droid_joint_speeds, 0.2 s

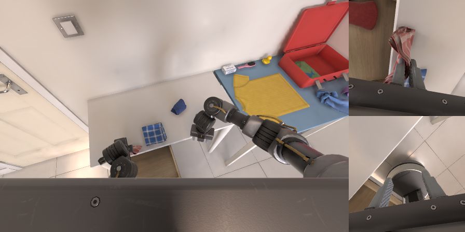R joints 38 15 -64 73 -83 -51 -31, 426 -144 832, -2 -6 -100, -25 -97 6, 60. L joints -14 2 -21 110 55 -70 70, 361 243 860, 36 11 -93, 89 25 37, 10. Torso joints 946. Base. Head 0 60. Camera 117 0 1625, 50 0 -87, 0 -100 0

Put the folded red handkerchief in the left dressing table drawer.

[0.00, -0.01, -0.01, -0.03, 0.03, 0.00, -0.03, 0.46, 0.82, 0.91, -1.29, -0.09, 1.48, -1.19, -0.11, 0.95, 0.006, 0.000, 0.000, 0.00, 0.00, 0.00]
